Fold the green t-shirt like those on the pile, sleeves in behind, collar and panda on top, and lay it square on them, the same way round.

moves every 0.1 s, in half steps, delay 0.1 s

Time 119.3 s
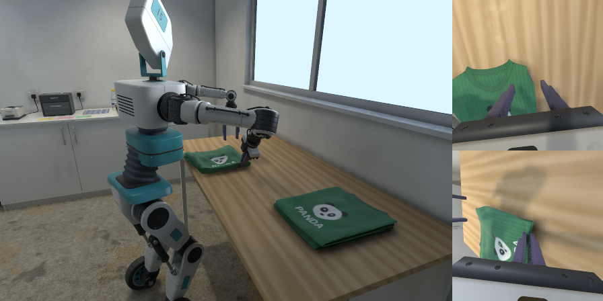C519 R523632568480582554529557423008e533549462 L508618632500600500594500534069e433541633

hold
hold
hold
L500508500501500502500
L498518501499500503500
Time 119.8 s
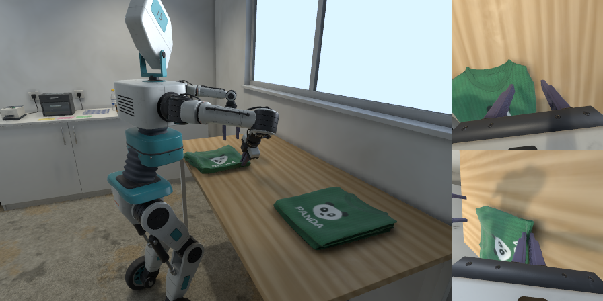C519 R523632568480582554529557423008e533549462 L508618632501600500594500535072e433541633

L497528499499500503497
L498530501499500503500
L497534499499500505500
L496536500499500505500
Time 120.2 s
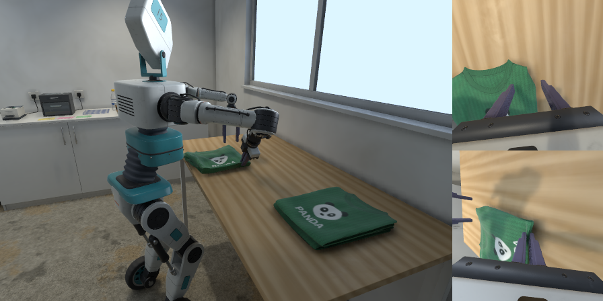C519 R523632568480582554529557423008e533549462 L508623632498600499594502535072e435544632

L496534500e508514493
L497532499499500503500e510512490
L498528501499500503500
L498524501499500503500
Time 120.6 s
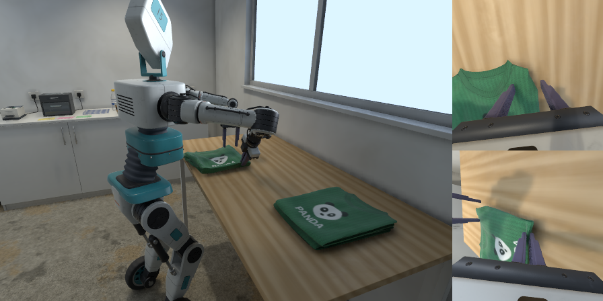C519 R523631568480582554529557423008e533549462 L507630632495600498594505535069e437548630

L500514500
L500508500
L500508500
L500510500
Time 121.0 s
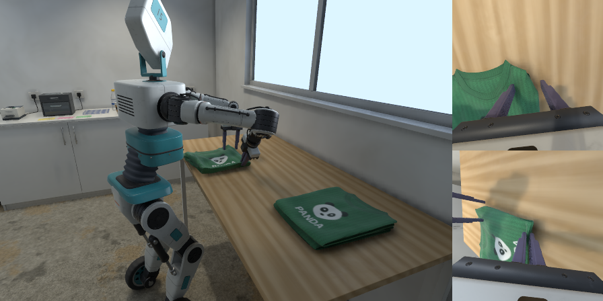C519 R523631568480582554529557423008e533549462 L507634632494600498594507535069e438550628

L500512500
L500512500
L500510500
L500508500
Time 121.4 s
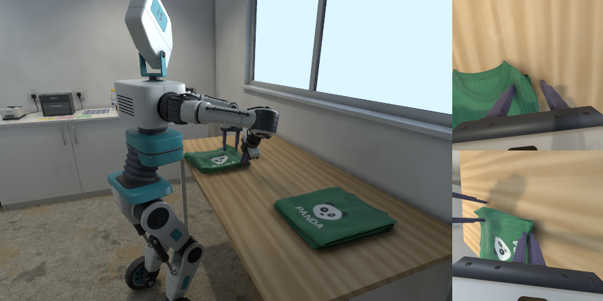C519 R523631568480582554529557423008e533549462 L507636632494600498594507535070e438552628

L501506502500500500497
L501506502500500500497
L500506500
hold
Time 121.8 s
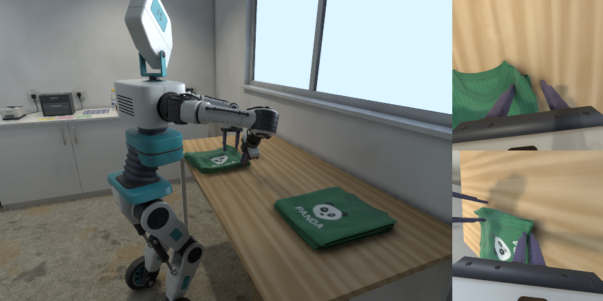C519 R523631568480582554529557423008e533549462 L507636632493600497593507535070e439552627

hold
hold
hold
L498504501502500499494
L496504500500500500487
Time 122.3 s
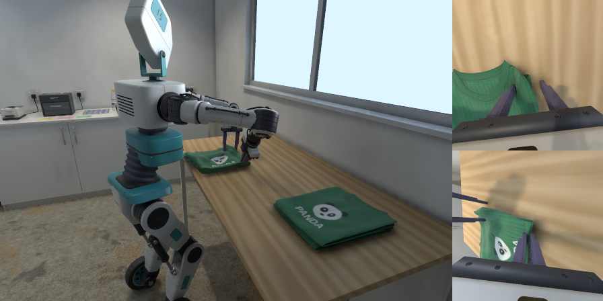C519 R523631568480582554529557423008e533549462 L507636632493600497593508535067e439552627

L495506499
L493506500501500502493
L492504498499500503500
L493506500499500503490
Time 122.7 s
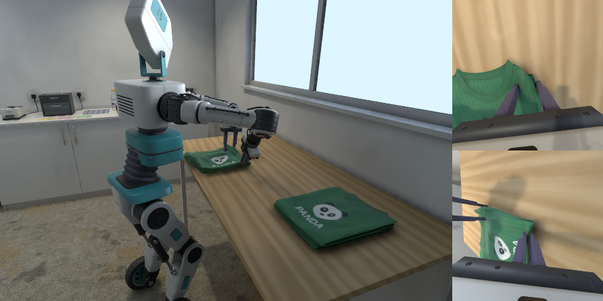C519 R523631568480582554529557423008e533549462 L505636632492600497593509535047e438552628

L492506498499500503500
L493504500499500503494
L490506499499500505500
L493506500499500505493
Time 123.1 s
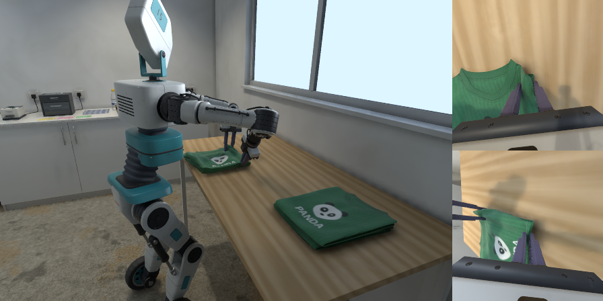C519 R523631568480582554529557423008e533549462 L504636631489599496593511534032e438552628

L492504498
L492504498501500502492
L490504499
L491506500499500503492
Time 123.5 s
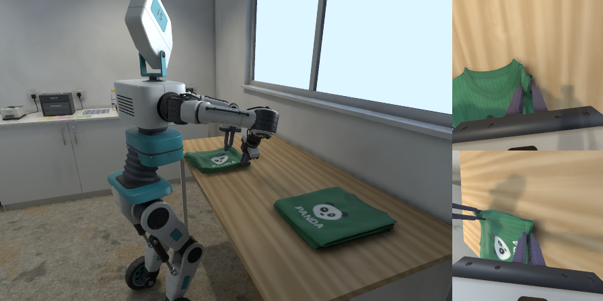C519 R523631568480582554529557423008e533549462 L502636630487599495593514534018e438552627

L490504499
L492506498500500500495
hold
hold
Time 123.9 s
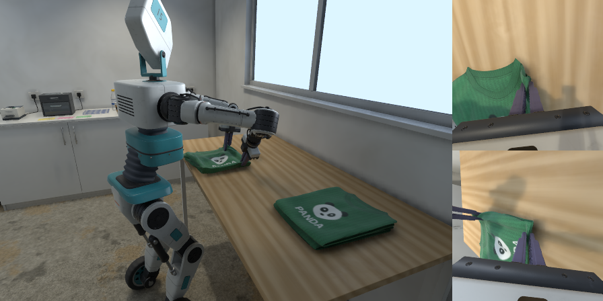C519 R523632568480582554529557423008e533549462 L501636630486599495593515534009e437552629

hold
hold
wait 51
R497488499499500498500 L493492500
R496474498500500496500 L490478499502500499500
